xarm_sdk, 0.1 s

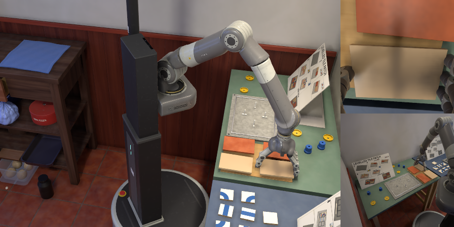R 374 -475 39, 0 -1 -100, 84 -54 1, 142, tips 0 -83 177, 30 82 179, 0 82 179, -30 82 179. Base. Camera -595 -1475 1390, 31 71 -63, 92 -40 1
arm.set_servo_cartesian([373.5, -475.2, 38.6, 179.6, 0.4, 57.1])
arm.set_gripper_position(793)
arm.move_thumb(0.0, -83.0, 177.3)
arm.move_index(30.3, 82.3, 179.4)
arm.move_middle(0.0, 82.4, 179.4)
arm.move_ring(-30.3, 82.3, 179.1)
base.move(0.0, 0.0, 0.0)

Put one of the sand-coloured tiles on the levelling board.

arm.set_servo_cartesian([374.4, -474.2, 54.9, 179.5, 0.4, 57.3])
arm.set_gripper_position(712)
arm.move_thumb(0.0, -54.2, 181.3)
arm.move_index(30.3, 67.1, 182.3)
arm.move_middle(0.0, 68.0, 182.3)
arm.move_ring(-30.3, 67.1, 181.9)
base.move(0.2, 0.0, 0.0)
